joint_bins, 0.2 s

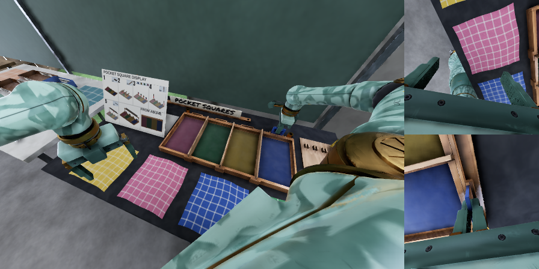R joints 88 91 -114 75 119 -69 -34, 302 -664 860, -1 0 -100, 57 -83 0, 5. L joints 99 22 -92 102 127 -108 114, 440 52 1032, 0 0 -100, 0 -100 0, 110. Torso joints 351. Base. Head -35 48. Camera 126 -46 1385, 55 -38 -74, -58 -82 0

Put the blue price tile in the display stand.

126 126 126 126 129 132 126 1 128 128 128 128 128 128 128 255 128 128 128 128 128 128
